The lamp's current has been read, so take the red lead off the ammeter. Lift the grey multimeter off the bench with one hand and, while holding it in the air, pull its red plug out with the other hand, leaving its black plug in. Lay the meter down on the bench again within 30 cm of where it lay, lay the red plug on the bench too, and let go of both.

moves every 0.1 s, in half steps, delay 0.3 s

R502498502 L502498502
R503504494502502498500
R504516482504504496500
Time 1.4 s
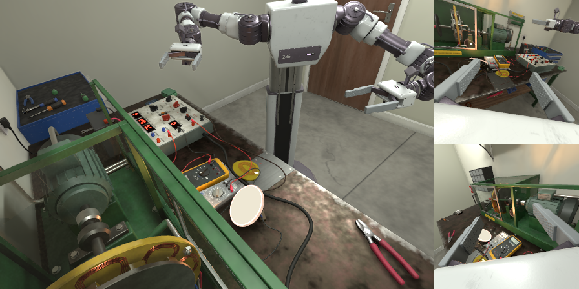C539 R459567446483507402402489516104e456551578 L600601417401507491492504600104e700605481

R505536462509510493500
R509554443515516489500
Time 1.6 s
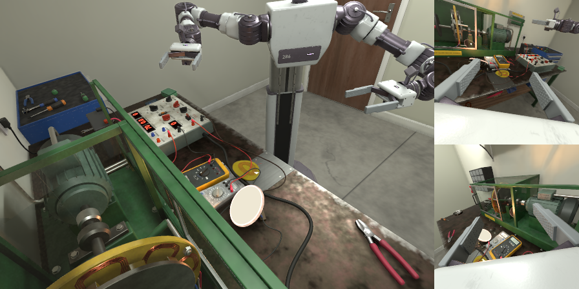C539 R459567445483507402402490516104e456551577 L600601417401507492492504600104e700605481

R512566429519520486500e445506371
R515572425520520484500e451514355
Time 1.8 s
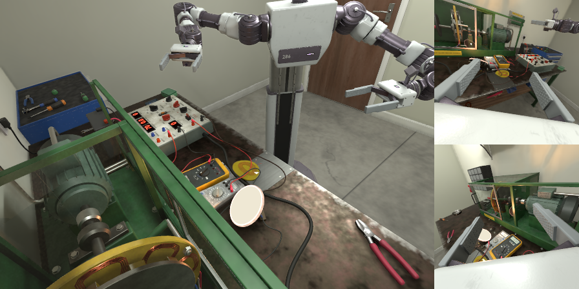C539 R459570442481510402402491518104e453551572 L601601417401507491492504600104e700605481

R514568429519520486500
R515558445517518487500
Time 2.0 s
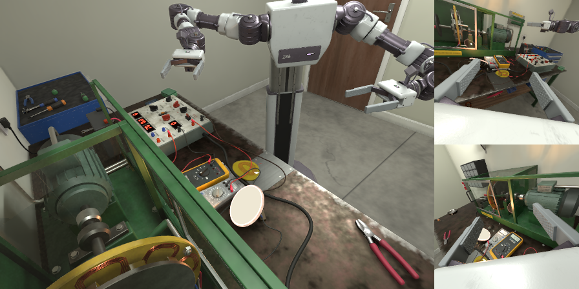C539 R461578433474519405403495525104e448550561 L600601417401507491492504600104e700605481

R512548457513516489500
R507544464511514489500
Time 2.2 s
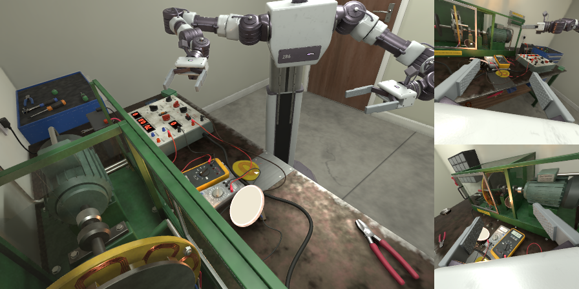C539 R462584428471525408405498530104e443553547 L600601417401507491492504600104e700605481

R505542466511514489500
R505536470511512491500e519568381
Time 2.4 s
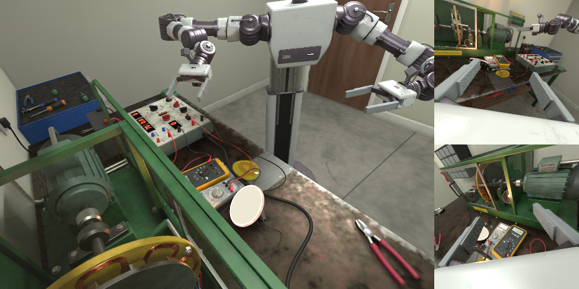C539 R463588423467530411406500535104e441559533 L600601417401507491492504600104e700605481

R508530473510510495500e519526399
R508526477510508495500e517488427
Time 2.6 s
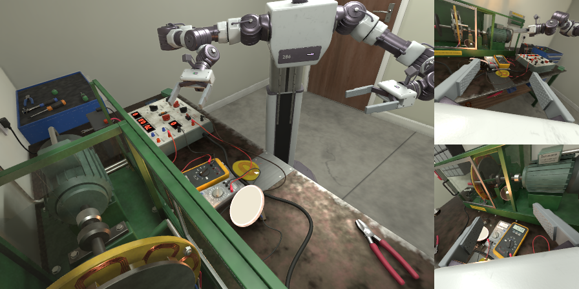C539 R464593418464535414408503539104e442567522 L600601417401507491492504600104e700605481

R510524481508508495500e515468439 L502498504
R508524483508510495500e515456445
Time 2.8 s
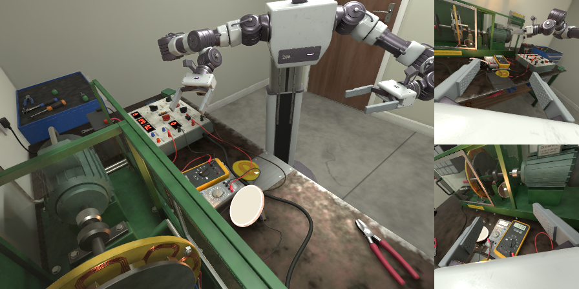C539 R464597415462539416409503542104e443571512 L600601417401507491492504600104e700605481

R508522481508510495500e519454445
R508530477511510493500e523454442 Le496496500
